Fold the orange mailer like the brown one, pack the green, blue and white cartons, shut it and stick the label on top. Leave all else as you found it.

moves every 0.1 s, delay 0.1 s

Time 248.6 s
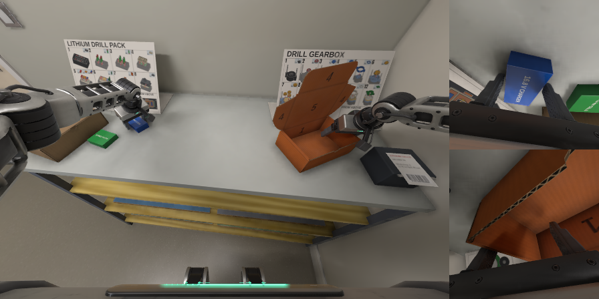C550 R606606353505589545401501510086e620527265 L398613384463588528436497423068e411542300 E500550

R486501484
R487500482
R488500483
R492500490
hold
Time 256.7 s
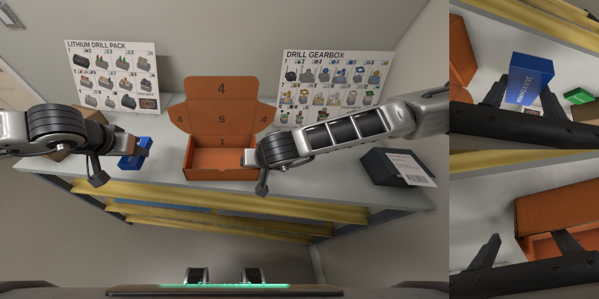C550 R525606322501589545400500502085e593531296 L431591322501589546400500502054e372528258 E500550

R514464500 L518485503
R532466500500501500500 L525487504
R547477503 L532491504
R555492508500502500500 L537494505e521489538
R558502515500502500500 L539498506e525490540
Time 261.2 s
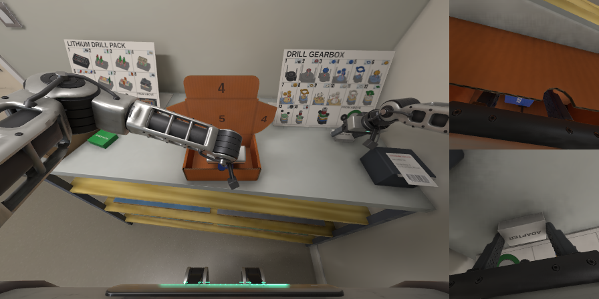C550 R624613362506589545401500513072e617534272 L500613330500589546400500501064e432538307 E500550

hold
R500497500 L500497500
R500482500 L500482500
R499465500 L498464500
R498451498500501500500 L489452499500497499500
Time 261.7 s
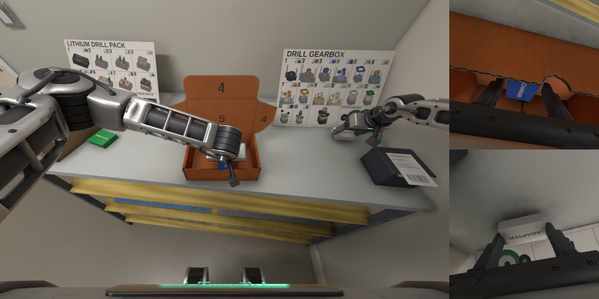C550 R623605362506589545401500513071e618531269 L499605330500589546400500501064e431533307 E500550

R494446496500503500500 L476452498499494499500
R480452490500508500500 L458467496497489499500
R464466483500514500500e505483487 L444485494496486498500
R453483478500518500500 L436496493496484497500
R449494476500520500500 L435500494496484498500
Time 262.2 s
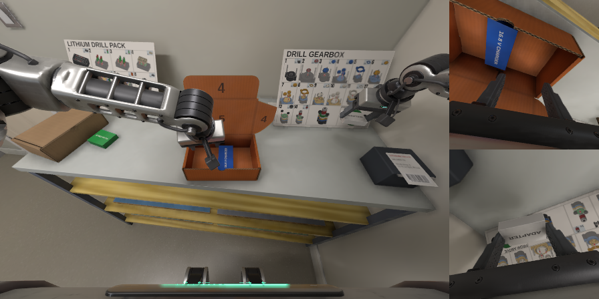C550 R610584355514589544405500531071e621522263 L476590328495591541402503481064e409525300 E500550

R447500474499521501500 L436502496496484498500
R446501474500522501500 L437502499496484498500
R446501474500522501500e485490524 L437503503496483498500e459500463
R446501474500521501500 L437505509496483498500e466500464
R447501474499521500500 L439506516496484498500e474502469
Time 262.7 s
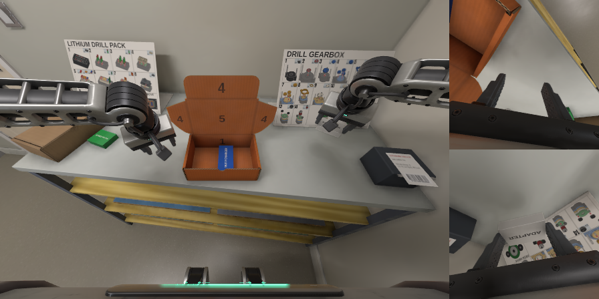C550 R581584342529589535424499564071e615518273 L442592329488594532412505452064e385525281 E500550

R446501474499522500500 L441507520496484498500e482504476
R446500474500522501500 L443509524497484498500e488504483
R445501475500522501500 L443509525497484498500e492504488
R444500480500522501500 L443508526497485498500e496503494
R442500485500522500500 L443509526496485498500
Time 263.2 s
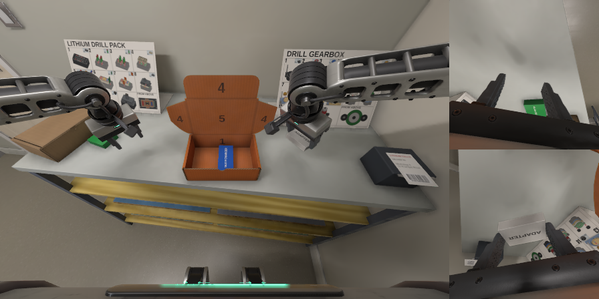C550 R552584329540589521455500589071e594515293 L411596342485597521430504429064e379527273 E500550

R441500491500522500500 L444509526496484498500
R441501497500522500500 L445509526497484498500
R441502503500521501500 L445509525497485498500
R445506505500520501500e440506513 L447510524497485498500
R459513505500515500500e453502506 L458513520497487498500
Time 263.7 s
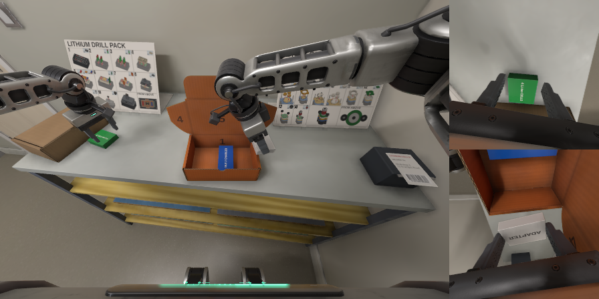C550 R521586328545589503493500600071e563518305 L382601355485598509454501411064e384531280 E500550

R475518504501509500500e469506503 L471515514498489499500
R489514502 L486510507
L497503503500498501500
hold
hold
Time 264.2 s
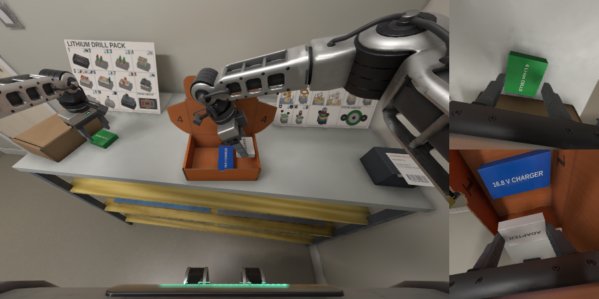C550 R514591329546589500501499600071e554521306 L374605359485599506463500407064e390535286 E500550

R500500501
hold
L500500501
L499500501
hold
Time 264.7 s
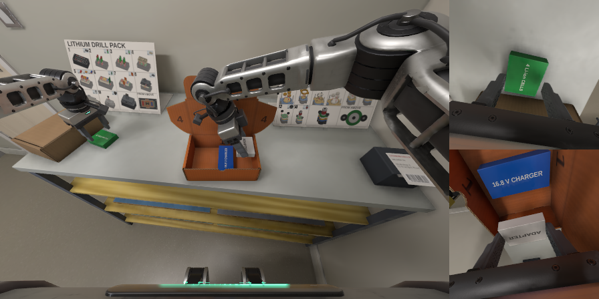C550 R514591329545589500501499600071e554520306 L374605359485599506463500407064e390535286 E500550

hold
hold
R499514500 L499509500500500500518
R497528500 L497518501
R497538500 L497522501
R499539501 L499518501
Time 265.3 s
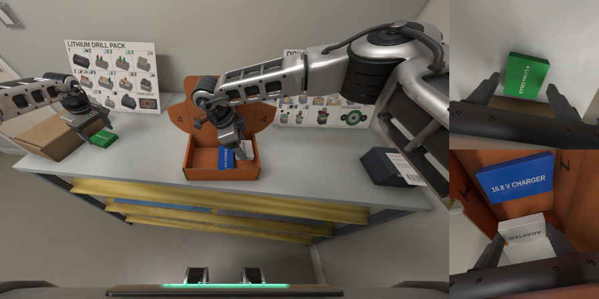C550 R513599329546589500501499600071e552526307 L373610359485599506463500407082e392538287 E500550

R500534500 L500510500
R500525500 L500503500
R500513500
hold
R500500500
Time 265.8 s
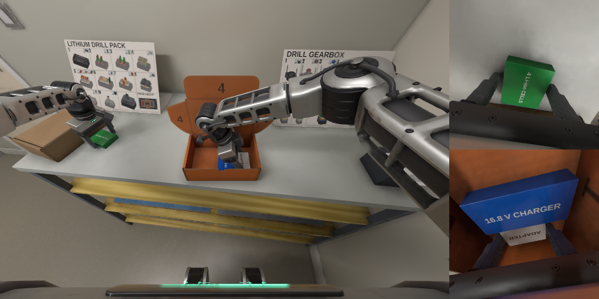C550 R513612329546589500500499600071e550533307 L373614360485599506463500407082e393539288 E500550

hold
R500500500500500500511 L500500500500499500497
L500500500500499500496
L500500500500500500500
L500500500500500500497
hold
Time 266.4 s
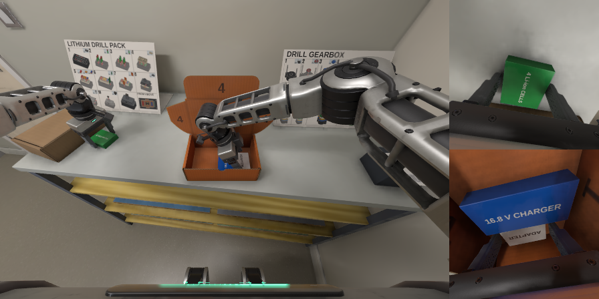C550 R513612329546589500500499600082e550533307 L373614359485599506463500407075e393539288 E500550

L500500500500500500497
hold
L500500500500500500497
hold
L500500500500500500497
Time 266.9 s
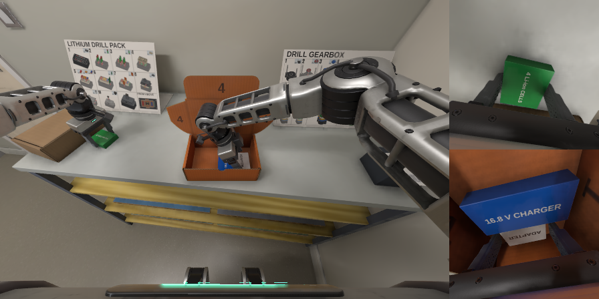C550 R513612329546589500500499600082e550533307 L373614359485599506463500407069e393539288 E500550

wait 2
R500497500 L501497500500500500496
R500483500 L504483498500500500509
R501466500 L511467495500499500500
R502452499500499501500 L527464487500497500500
R507447497499497501500 L544471480500496500500
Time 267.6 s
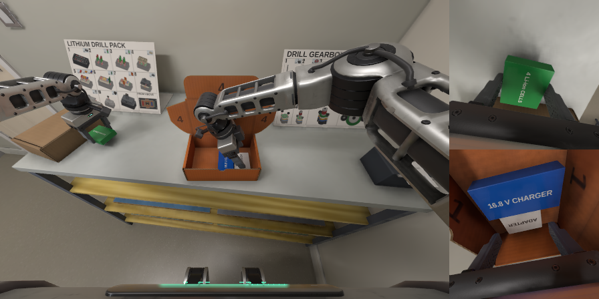C550 R514599329545589501500499600082e553525307 L378604357485599506465500406069e387533283 E500550

R521455493499489502500 L553481476500495500500
R536468488498481504500e525484497 L557488475500494499500e492488490
R547482485497475506500e563481484 L558491474499494499500
R550491485497472508500e572485476 L558491474499494500500
R543492489497471508500 L558490474500494500500
